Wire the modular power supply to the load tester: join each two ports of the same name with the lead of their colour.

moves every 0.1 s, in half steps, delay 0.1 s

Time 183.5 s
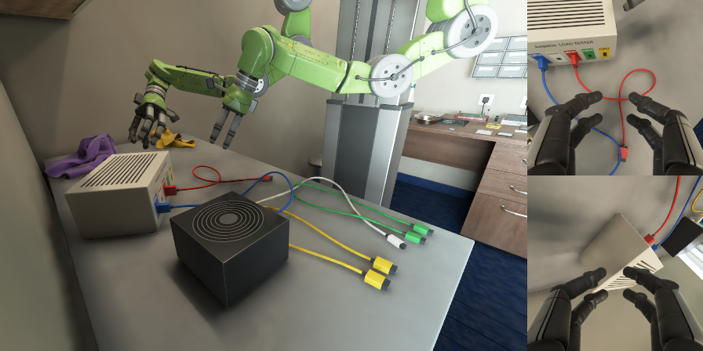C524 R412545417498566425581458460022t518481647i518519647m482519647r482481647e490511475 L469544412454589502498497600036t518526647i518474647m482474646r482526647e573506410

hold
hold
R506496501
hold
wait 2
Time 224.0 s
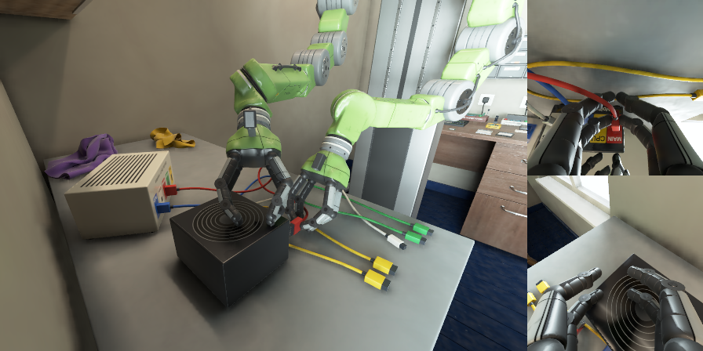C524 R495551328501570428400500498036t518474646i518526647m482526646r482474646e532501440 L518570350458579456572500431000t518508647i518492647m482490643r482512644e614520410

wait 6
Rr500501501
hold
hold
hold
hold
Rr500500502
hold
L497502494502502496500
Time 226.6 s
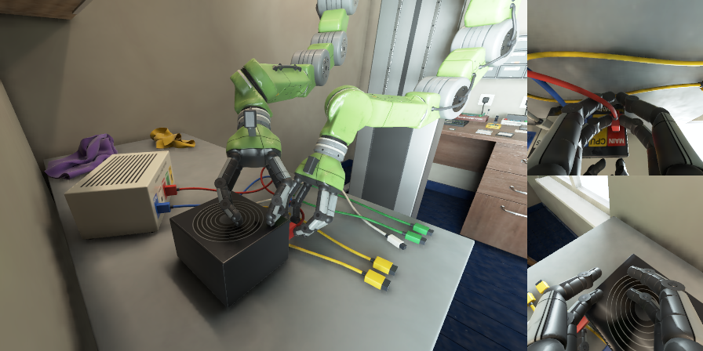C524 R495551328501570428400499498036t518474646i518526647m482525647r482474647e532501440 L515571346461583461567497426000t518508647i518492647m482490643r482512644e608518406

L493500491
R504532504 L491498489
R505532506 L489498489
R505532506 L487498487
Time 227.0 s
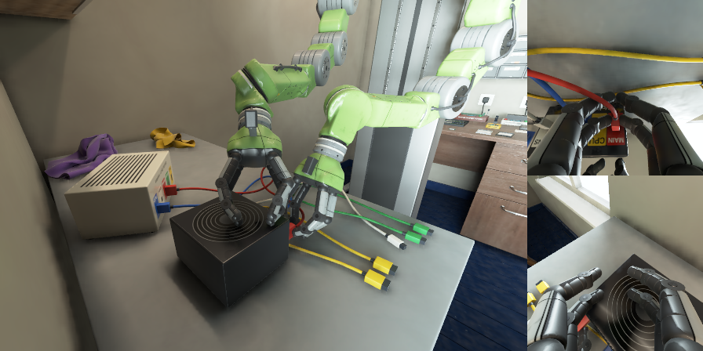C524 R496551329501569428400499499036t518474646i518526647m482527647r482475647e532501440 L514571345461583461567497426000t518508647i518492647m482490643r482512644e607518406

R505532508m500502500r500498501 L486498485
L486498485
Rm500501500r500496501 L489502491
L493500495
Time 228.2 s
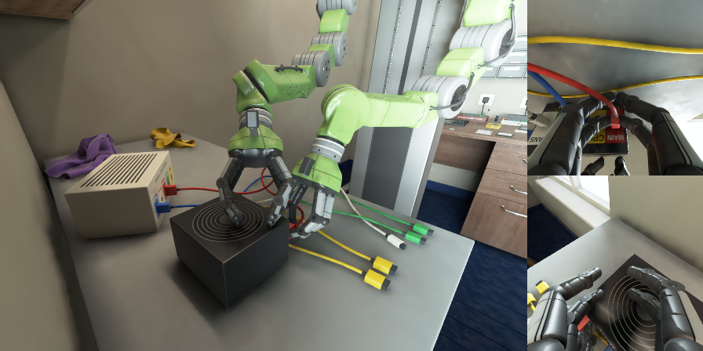C524 R496551329500569428400499499036t518474646i518526647m482527647r482475646e533501440 L513570343461583461567497426000t518508647i518492647m482489643r482512643e605517404

hold
R503532506
R501532506m500498500r500493502 L496504496
R500532504m500498500r500493502 L498506498
R500532502r500493502 L498506500
hold
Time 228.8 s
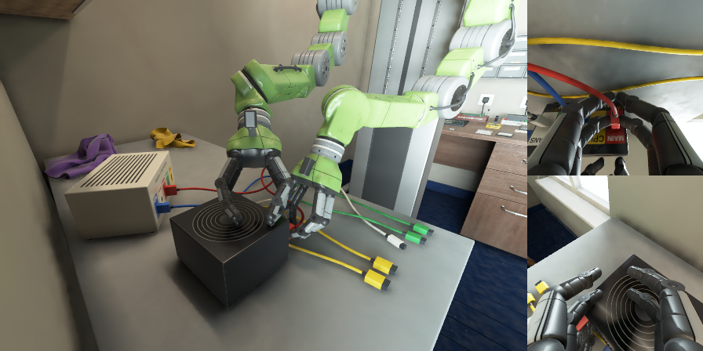C524 R495551328501569428400499499036t518474646i518526647m482525646r482473646e532501440 L513570344460583461567497426000t518508647i518492647m482489643r482512643e605518405

L498504500
hold
Rm500501500r500496502
hold
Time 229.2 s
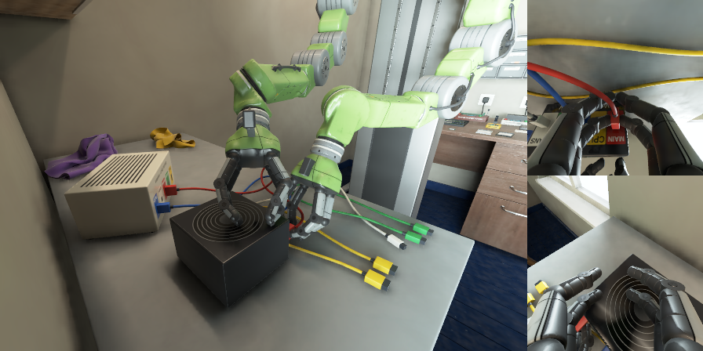C524 R495551328501570428400500498036t518474646i518526647m482524646r482472646e532501440 L513571344461583461567497426000t518508647i518492647m482489643r482512644e605518405

Rm500502501r500496503 Lm500508497r500491497
Rm500502501r500497503 Lm500501500r500499500
Lt500501500i500499500m500499500r500501500
Rm500502501 Lt500502500i500498500m500499500r500501500
Lt500503500i500497500m500498500r500501500
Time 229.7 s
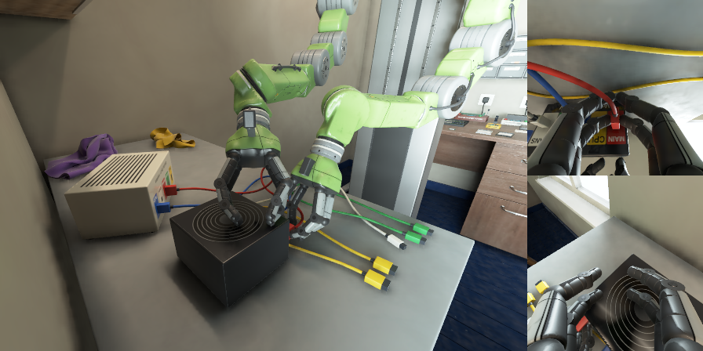C524 R495551328501570428400500498036t518474646i518526647m482525646r482473646e532501440 L513571344461583461567497426000t518509647i518492647m482488643r482514644e605518405

Rm500502501r500497503 Lt500504500i500496500m500497500r500502500
Rm500503501 Lt500510500i500489500m500491501r500509501
Lm500490502r500510502
Li500493500m500493502r500507502
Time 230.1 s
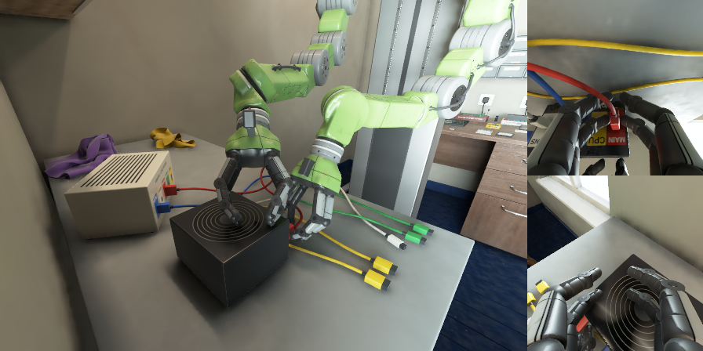C524 R495551328501570428400500498036t518474646i518526647m482525647r482473647e532501440 L513571344461583461567497426012t518514647i518487646m482484644r482517644e605518405

Lm500497502r500502501
Rr500497502 Lm500501501r500498500
Rm500504500 Lm500503501r500497500
L502500500502500500500r500497500
L504498502502498500500
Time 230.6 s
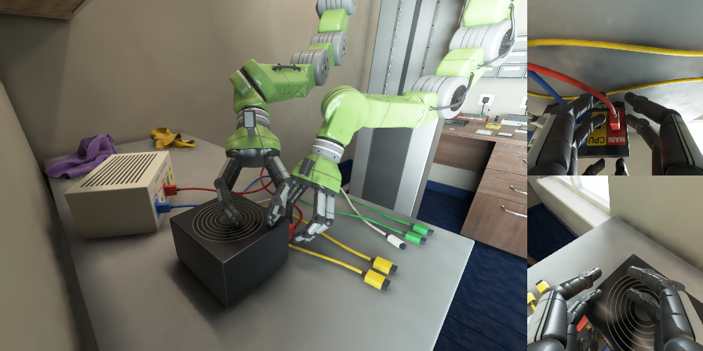C524 R495551328501570428400500498036t518474646i518526647m482525647r482473647e532501440 L513571344461583461567497426024t518520647i518480647m482479646r482522646e605518405

Rm500503501 L507494507504496500500
Rr500498502 L509490511504494498500
L514488515506494497500
L514488515506494497500
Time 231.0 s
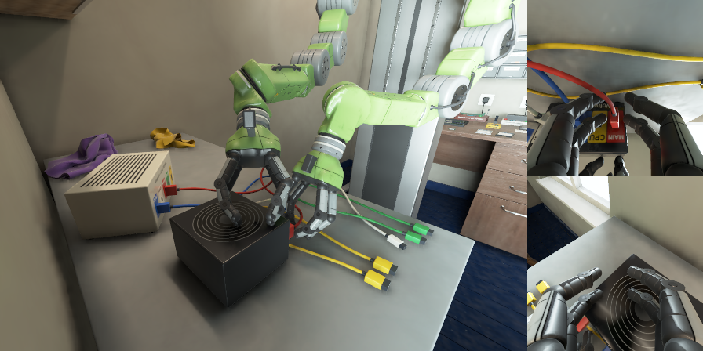C524 R495551328501570428400500498036t518474646i518526647m482526646r482473646e532501440 L515569346462584462569498428024t518520647i518480647m482480647r482520646e606517405

L511488513506494497500
L509490509504494498500
L507494507504496498500
L505498506
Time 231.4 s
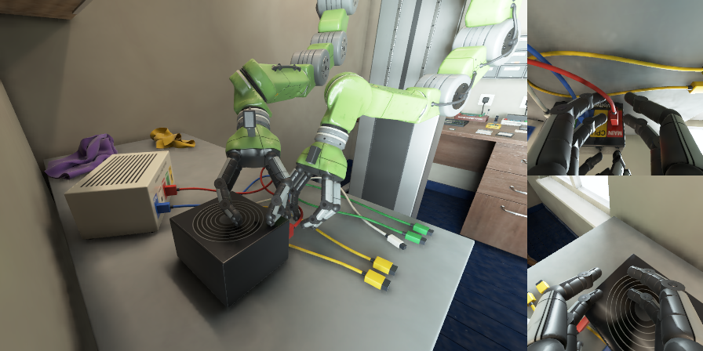C524 R495551328501570428400500498036t518474646i518526647m482526646r482473646e532501440 L517566349465586463572500431025t518520647i518480647m482480647r482520646e608517407

L502500504502498500500
hold
Rm500502502 L500500498
Li500501500
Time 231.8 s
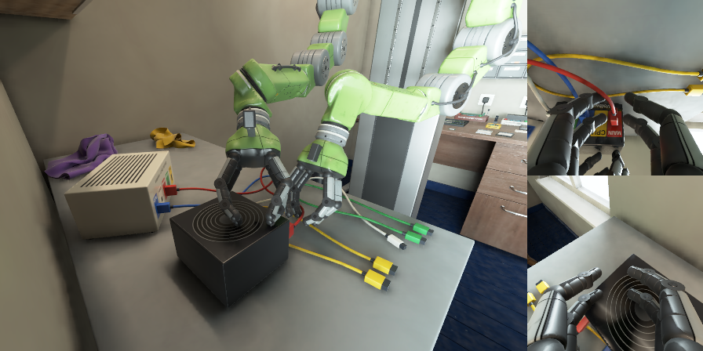C524 R495551328501570428400500498036t518474646i518526647m482526646r482473647e532501440 L518566350466587464573500432025t518520647i518479647m482480647r482520646e608517407

hold
Rr500499502
Rm500503501
L498504496
Rr500500502 L497506494
hold
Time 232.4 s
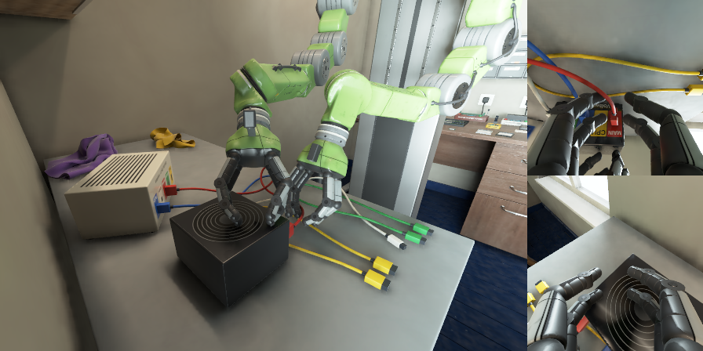C524 R495551329501570428400500499036t518474646i518526647m482526647r482473647e532501440 L518566350466587464573501432025t518520647i518480647m482480647r482520646e608516407

hold
Li500502499
L493512495
L487522491500502500500
L485522490
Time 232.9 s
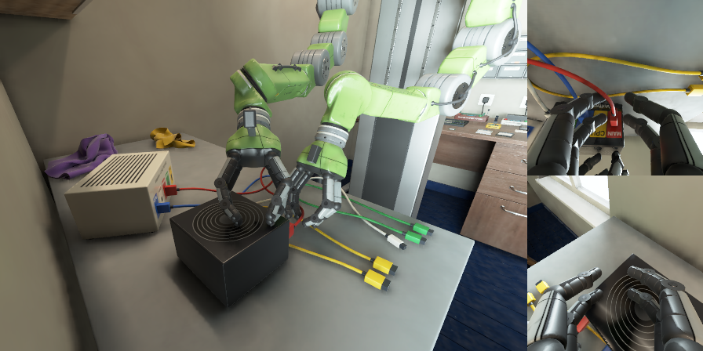C524 R495551329501570428400500498036t518474646i518526647m482526647r482474647e532501440 L518567349466587464573500432024t518520647i518481646m482480647r482520646e607517406

Rm500503500 L491518491i500499500
L495510492
hold
hold
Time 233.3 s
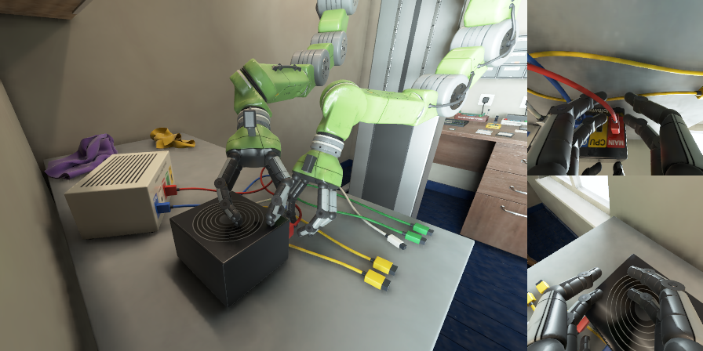C524 R495551328501570428400500498036t518474646i518526647m482527647r482474647e532501440 L515570348465587464573500431024t518520647i518481646m482480647r482520646e605517405

hold
Rm500502501 Lt500488500i500509501m500515496r500486497
Lm500518493r500482493
Li500510500m500517493r500483493
Lm500517491r500483491
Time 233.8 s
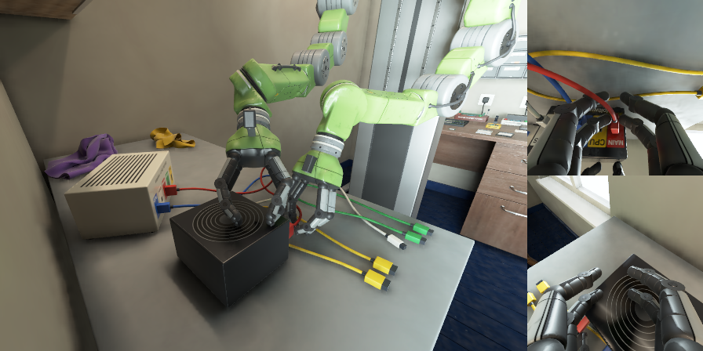C524 R495551328501570428400500498036t518474646i518526647m482527647r482474647e532501440 L515570348465587464573500431010t518511647i518486647m482490644r482511644e605517405

Rm500501501 L498502498r500484491
Rr500499501
hold
hold
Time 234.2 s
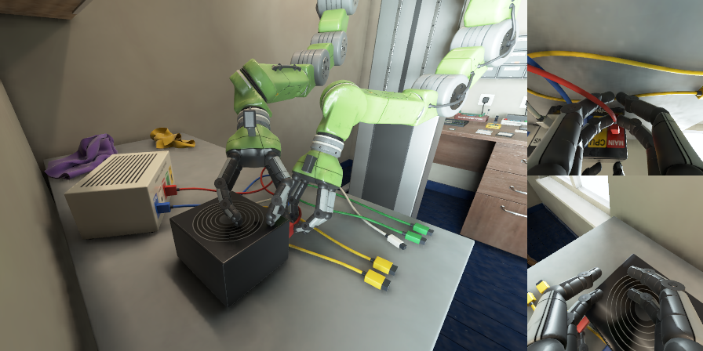C524 R495551328501570428400500498036t518474646i518526647m482526647r482473647e532501440 L515571348465587464573500431001t518508647i518491646m482491643r482509643e605517405

Rr500500501
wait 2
L504500498
R504532504r500501502 L506498495
R507532505 L503498494
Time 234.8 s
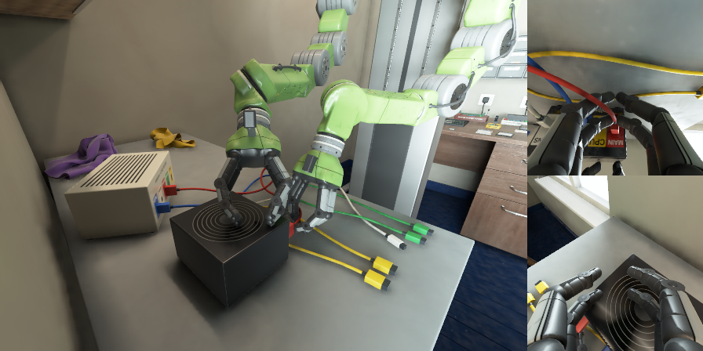C524 R495551328501570428400499499036t518474646i518526647m482526647r482473646e532501440 L516570348465587464573501431001t518508647i518491646m482491643r482509643e606517405

L497498492
R507532507 L493498491
R507532507m500501500 L491498489
Rr500499501 L489498487500500500500
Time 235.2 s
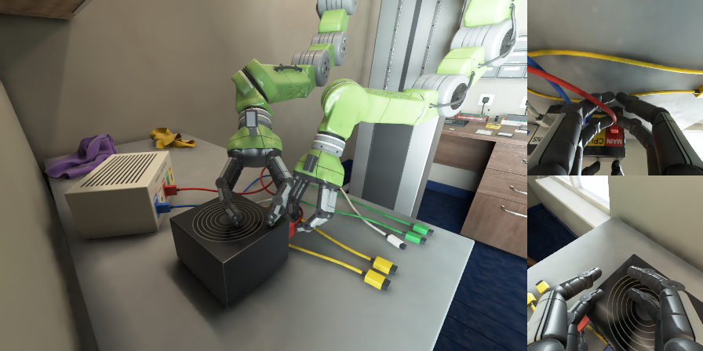C524 R496551329500569428400499499036t518474646i518526647m482528647r482475647e533501440 L516570347465587464572500431001t518508647i518491646m482491643r482509642e605517405

Rm500499500 L488498485
Rm500498500r500497501
hold
Rm500497499r500496501 L489500487
Rm500496499
Rr500495501
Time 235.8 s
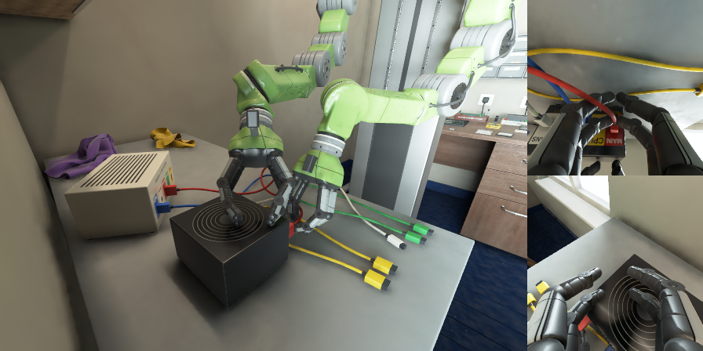C524 R496551329500569427400499499036t518474646i518526647m482527647r482477646e533501440 L516570347465587464572500431001t518508647i518491646m482490642r482509642e605516405

Rm500497500
Rr500494502
R501530506r500493502 L493500491
R498530504506498499500m500498500 L495502494
Rr500493502 L498504496
R500530502 L500504500
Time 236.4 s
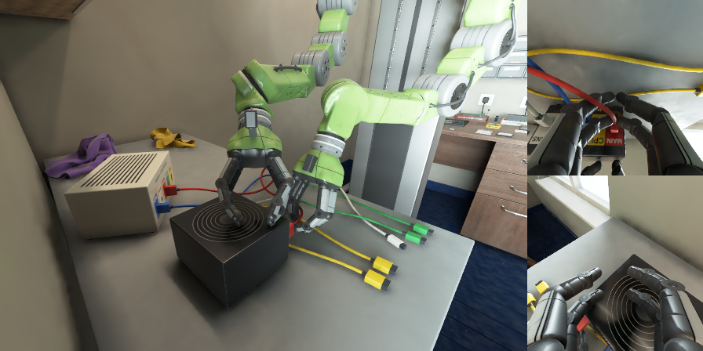C524 R495551328501569428400500499036t518474646i518526647m482524646r482474646e533501440 L516570347465587464572500431001t518508647i518491646m482491642r482509642e605517405

Rm500501500
Rm500502501 L500504498
Rm500503501
Rm500504501
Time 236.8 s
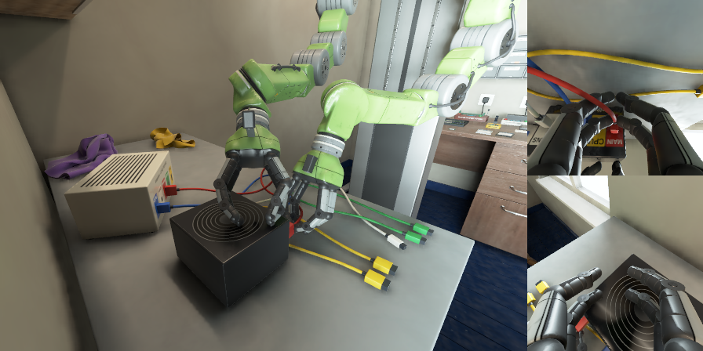C524 R495551328501570428400500498036t518474646i518526647m482523646r482473646e532500440 L516570347465587464572500431001t518508647i518491646m482491642r482509642e605517405

Rr500497503 Lt500506500i500494500m500495504r500506505
Rm500505502 Lt500511500i500489500m500488505r500512506
Rm500506502 Lm500487505r500514506
Li500494500m500490503r500508502
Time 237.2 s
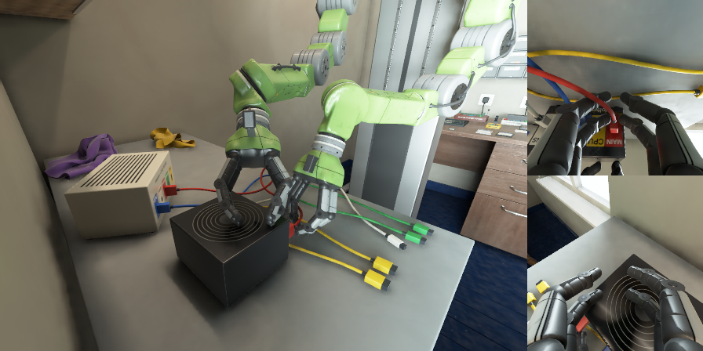C524 R495551328501570428400500498036t518474646i518526647m482524646r482474646e532500439 L516570347465587464572500431016t518516647i518485646m482484646r482516647e606517405

Lm500498500r500501499
Rm500506502 Lm500502499
R502528504m500507502 L500500500r500498499
R502514504502498504500 L504492502m500502499
R502492504503496506500m500507501 L507482505502498500500
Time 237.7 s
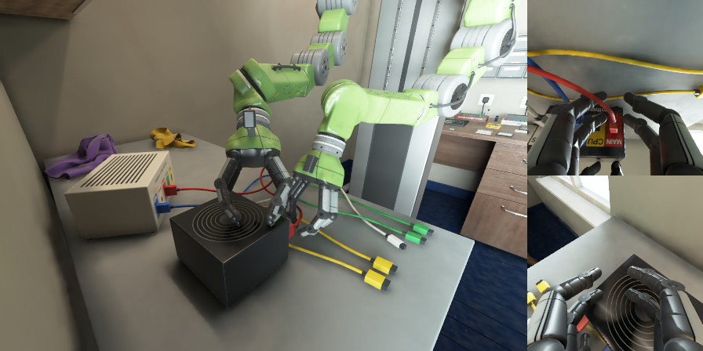C524 R495551328501570429400500498036t518474646i518526647m482525647r482474647e532500440 L516570347465587464572500431022t518519647i518481646m482480647r482519647e605517405

R503460506503490510500r500497502 L513468511502494500500
R503430512500484516500m500499499r500498501 L520458516504492500500
R503436530499470530500m500496499r500502498 L532456517508486501500
R503464544502456540500r500503498 L544460513512478501500
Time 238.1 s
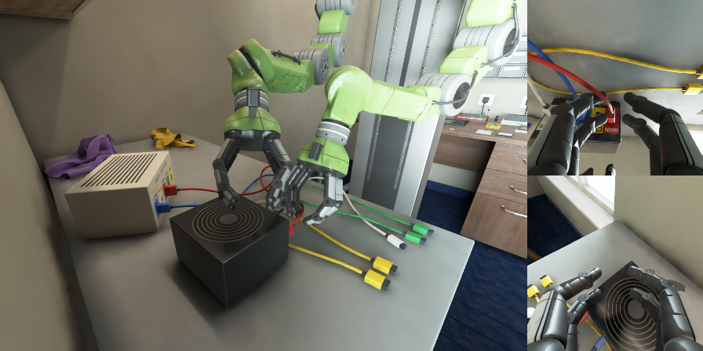C524 R495542330501571429401490488036t518474646i518526647m482530647r482471649e533499441 L519563349467588465575502434023t518519647i518480647m482481647r482519647e608516407

R499486550503450544500r500503498 L555472506516468500500i500501500
R495500551503448544500 L560484499520460500500
R495508551503448544500m500499500 L564496495520456500500
R497506549501448544500 L565500491520454500500
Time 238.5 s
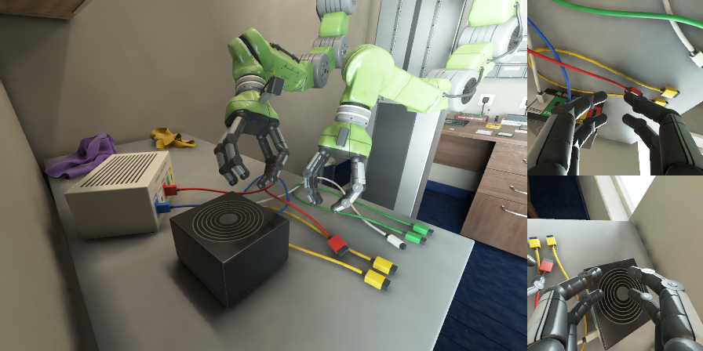C524 R495540341503573431420461455036t518474646i518526647m482527647r482474647e534502447 L531558350474591469589510456023t518519647i518481647m482481647r482519647e612514408

R497504551501448544500 L568502493520452498500
R499504550501448544500 L568502493518452498500
R497504551501448542500 L566502493516452496500
R497504551501448542500e499506512 L566502493516452496500e508496499
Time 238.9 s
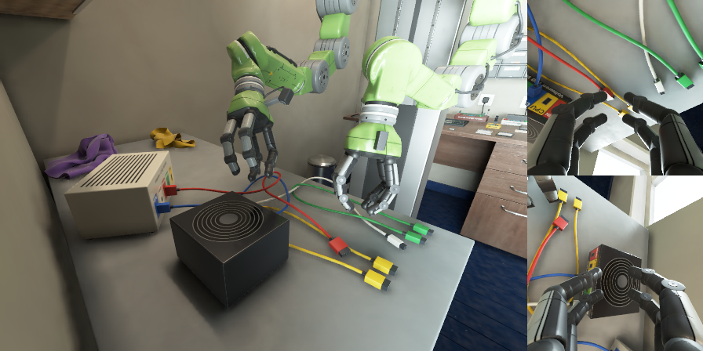C524 R494541351505574433459441431036t518474646i518526647m482526647r482474647e535507454 L545559348484595474599514490023t518519647i518481647m482481647r482519647e617512409

R497504551499446542500 L566504493516450496500
R499506550499446542500 L566504493513450495500
R497506551499448542500 L566504493511452493500
R497504551499448542500 L565502491509452493500
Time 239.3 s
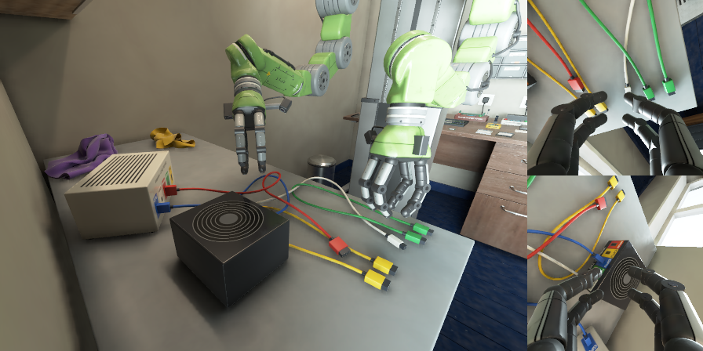C524 R493542362507576435508435425036t518474646i518526647m482526647r482474647e537510460 L559559347495598481596510528023t518519647i518481647m482481646r482519647e619510409

R497504551498446540500 L562502493507456493500
R497504549498446540500 L554504494507460493500
R499504544500450536500 L546508495505464493500
R498504540500456532500 L538510496503468494500
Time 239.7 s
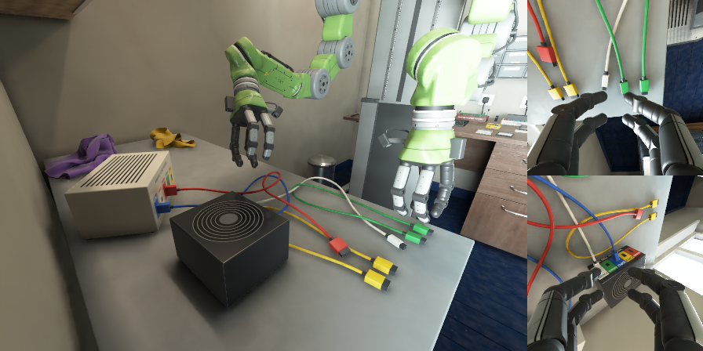C524 R493543372509577437554443438036t518474646i518526647m482526647r482474647e539513466 L572560345505599487582504557023t518519647i518481647m482481647r482519647e621508410

R498504534499462528500 L530514499502476496500
R499502528498470522500 L520514500502482496500
R500500522498478516500 L510516501502488498500
R502502516499484510500 L504516500500492498500
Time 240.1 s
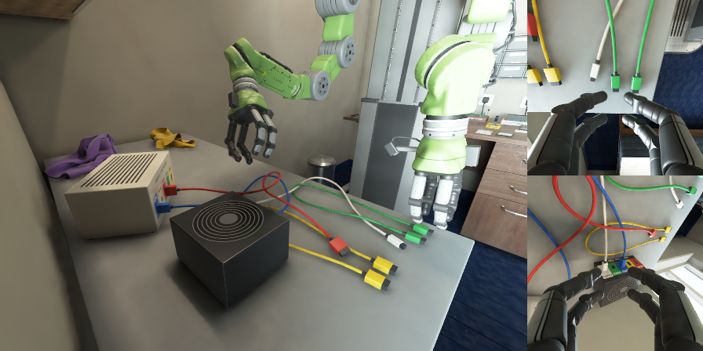C524 R492544379510578438578455456036t518474646i518526647m482526647r482474647e540514469 L578564345510599490572500570023t518519647i518481647m482481646r482519647e622508410

hold
R500498502500498502500
hold
hold
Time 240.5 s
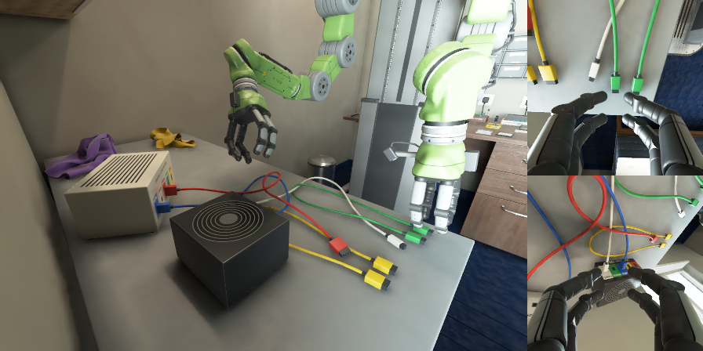C524 R492544380511578439582458461036t518474646i518526647m482526647r482474647e540515470 L578565345511599490570499572023t518519647i518481647m482481647r482519647e621508409

hold
hold
hold
L502498504
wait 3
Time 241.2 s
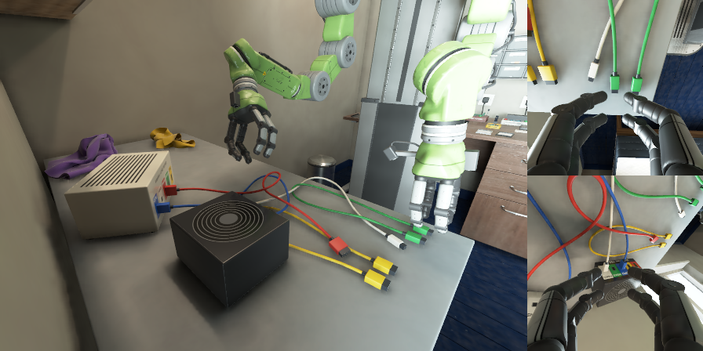C524 R492544380511578439582458460036t518474646i518526647m482526647r482474647e540515470 L578565345511599490570499571023t518519647i518481647m482481646r482519647e622508409

L500516500500498502500t500501500i500499500m500499500r500501500
L500534498
L500544498500498502500
L500544498
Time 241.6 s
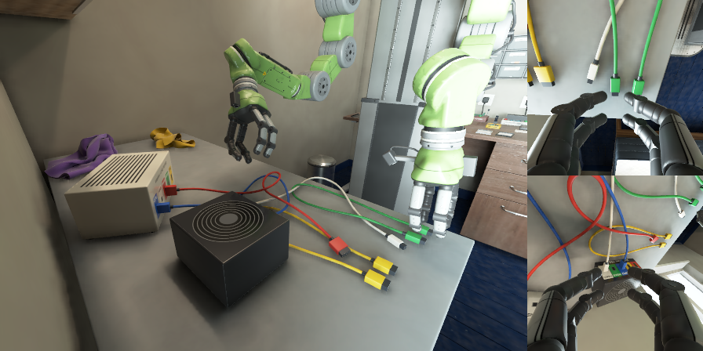C524 R492544380511578439582458460036t518474646i518526647m482526647r482474647e540515470 L578569345510599491569500572024t518520647i518480647m482480647r482520647e622509409

L502534500
L502520502
L500508502
hold
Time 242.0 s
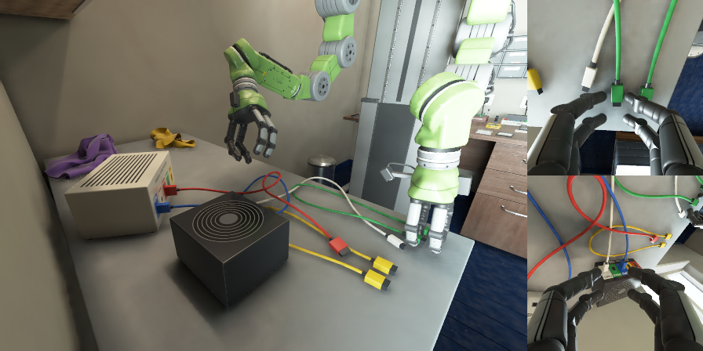C524 R492544380511578439582458460036t518474646i518526647m482526647r482474647e540515470 L578576344510599491569500573024t518520647i518481646m482480647r482520647e621511409

hold
Lt501500500
Rt500502500i500497500m500497500r500503500 Lt501498500i500502500m500503500r500497500
Rt500504500i500494500m500495500r500505500 Lt500495500i500504500m500505500r500495500
Rt500504500m500495500 Lr500495500
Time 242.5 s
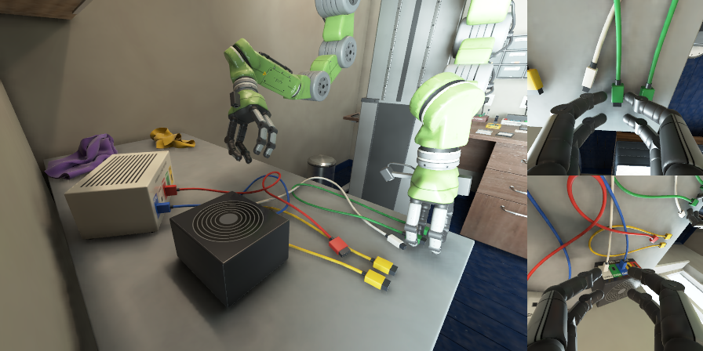C524 R492544380511578439582458460035t518474646i518525647m482525647r482475647e540515470 L578576344509599490569500573023t518520646i518481646m482480647r482519647e621511409

Rt500502500i500499500m500499500r500501500 Lt500495500i500504500m500505500r500495500
Rt500506498i500490497m500490497r500510497 Lt500495500i500504500m500505500r500495500
Rt500501500i500499500m500498500r500502500 Li500504500m500505500r500495500
Rt500504499i500493498m500493498r500506498 Lt500501500i500499500m500505500r500495500
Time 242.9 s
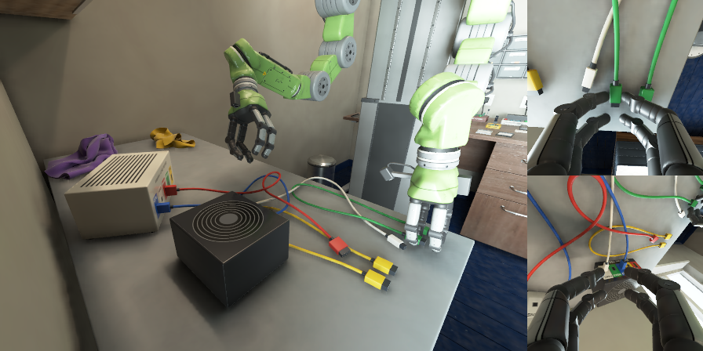C524 R492544380511578439582458460024t518479646i518519646m482520646r482480646e540515470 L578576344509599491569500572015t518515647i518485646m482486647r482513647e621511409

Rt500499501i500504501m500503501r500497501 Lt500501500i500499500m500505500r500495500
Rr500497501 Lm500505500r500495500
Ri500504501 Lm500505500r500495500
Lt500488495i500517493m500516491r500483491
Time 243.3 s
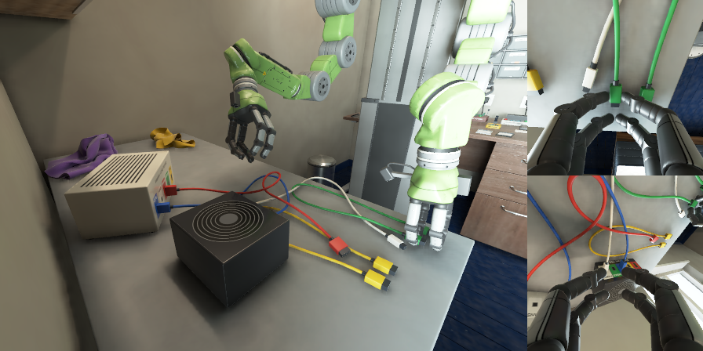C524 R492544380511578439582458460022t518481646i518518646m482518646r482482646e540515470 L577576344509599491569500572015t518515647i518485646m482492647r482508647e621511409

Lt500476488i500534481m500532478r500468478
L502502502t500467480i500543469m500541465r500459465
R501500506497500494500 L502488502i500542471m500540467
R499500510495500490500 L498472504500504502500r500460467
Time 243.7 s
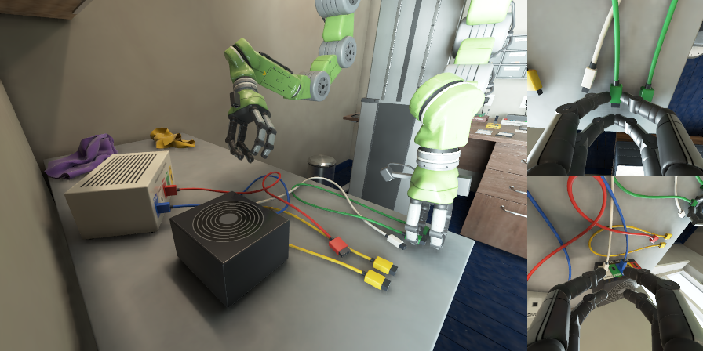C524 R492544380511578439582458460023t518480646i518519646m482520646r482480646e540515470 L578576344510599491569500572010t518513646i518487645m482495645r482504645e621512409

R500498514491498487500 L477456509501514506500t500471483i500540474m500537471r500463471
R500498518488496483500 L453450515503522510500t500477488i500533481m500531479r500470479
R500502522488496479500 L428456524504530516500t500483493i500525488m500523487r500477487
R499502524487496475500 L409464528504536518500t500484493i500523489m500521488r500479488
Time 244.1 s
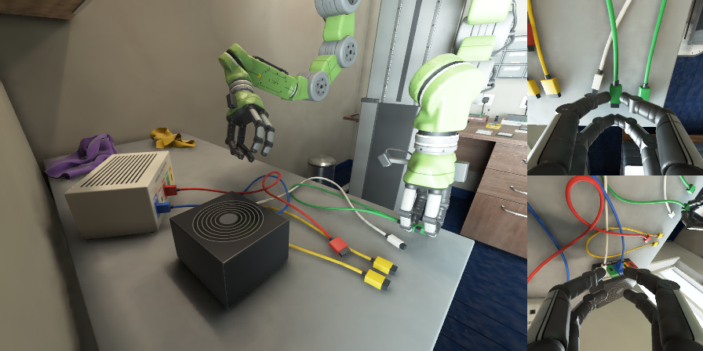C524 R492544382519573434578448464023t518480646i518520646m482520646r482480646e539515471 L573568346505599491575502566010t518513645i518487645m482495645r482504645e621509409

R499502526485496473500 L399470529502540520500t500481491i500528486m500526484r500474484
R497502526485494471500 L399470529502540520500t500477488i500532482m500530480r500470480
R499502526485494469500 L399472531500540520500t500474485i500536478m500534476r500466475
R501502524487494471500 L399470531498540522500t501471483i500539474m500537472r500463471
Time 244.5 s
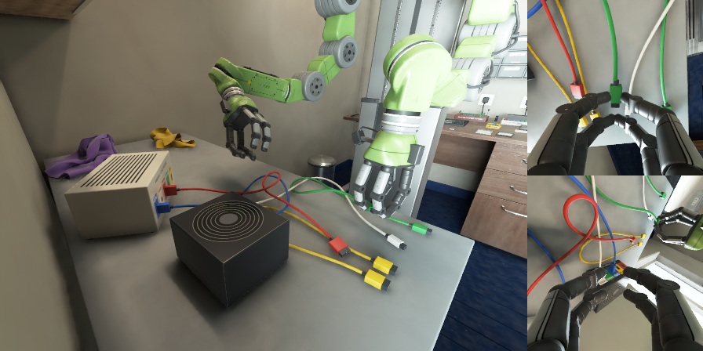C524 R492544387534561428567431473023t518480646i518520646m482520646r482480646e536515473 L551562352489599493590512543011t518513646i518487646m482495645r482505645e616508406

R500502522487494473500 L399472531496540523500t501469481i500542470m500540468r500460467
R502502518487494475500 L401472529494538523500
R509506505490494481500 L401470529492538523500
R513508495495496487500 L403470529492538523500
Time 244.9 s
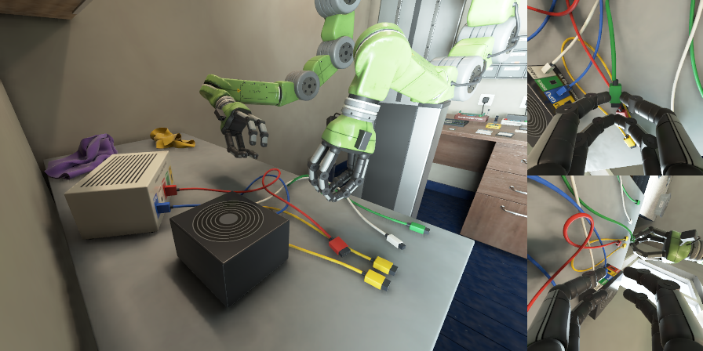C524 R492544392548545425552416483023t518480646i518520646m482520646r482480646e531514474 L529556358473596496595527515010t519513645i518487645m482495645r482504645e609507404

R515510488497498492500 L407474528492534521500
R513506489497498494500 L414476525490530521500
R513506489 L430480520490526517500
R511504491 L445482516492522515500
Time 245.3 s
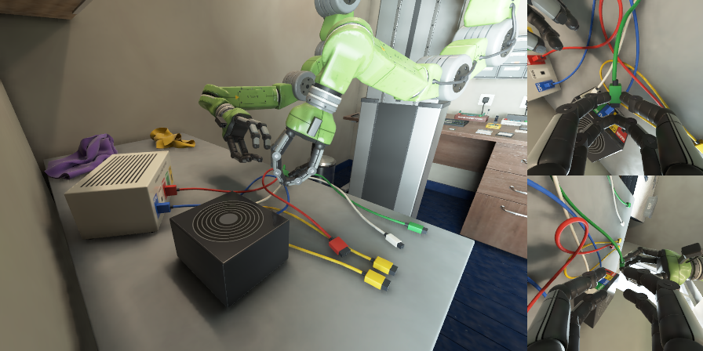C524 R495546390553539425546412487023t518480646i518520646m482520646r482480646e530514473 L508550364459591499591541489010t519513645i518487645m482495645r482504645e600507402

R508502495500500500500 L461486512495514511500
L475490509497508508500
Lt499472483i500540473m500537471r500463471
R502498500 L498498502498502502500t499475486i500536477m500534475r500466475
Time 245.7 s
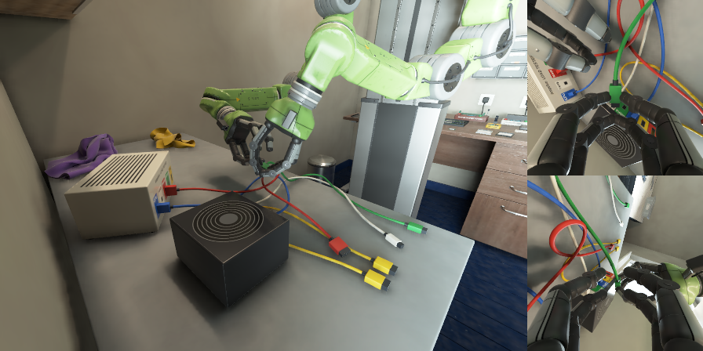C524 R496547389553538425545412487023t518480646i518520646m482520646r482480646e530515472 L498547367452588500585547477010t519513645i518487645m482495645r482504645e596506401

Lt500480491i501529485m500527483r500473483
Lt500486494i501521490m500519489r500481489
Li501521490
Li501521490
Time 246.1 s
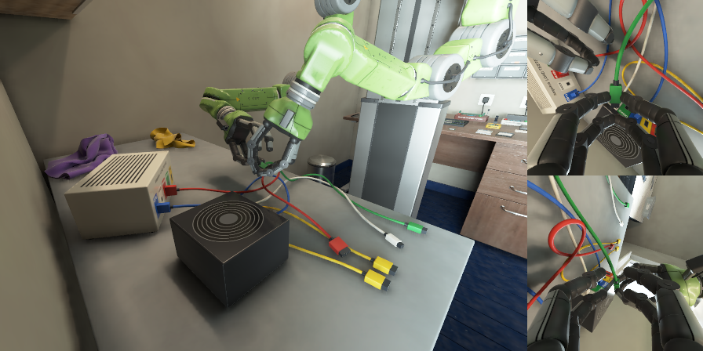C524 R496547388553538425545412487023t518480646i518520646m482520646r482480646e530515472 L498547367451587500585547475011t518513646i518487646m482495645r482505645e596506401

L504498500
hold
hold
hold
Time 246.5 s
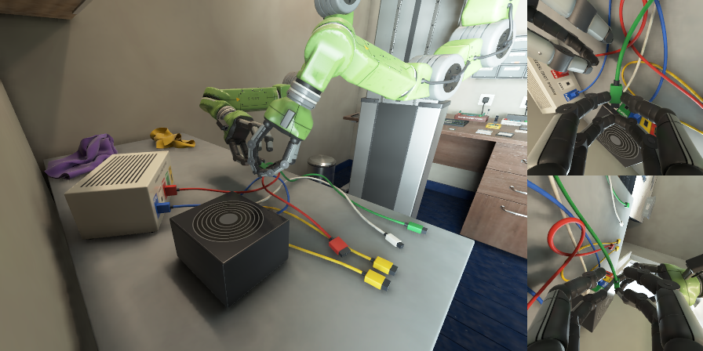C524 R496547388553538425545412487023t518480646i518520646m482520646r482480646e530515472 L498547367451587500585547475011t518514646i518487646m482495645r482505645e596506401

hold
hold
L502498500
hold
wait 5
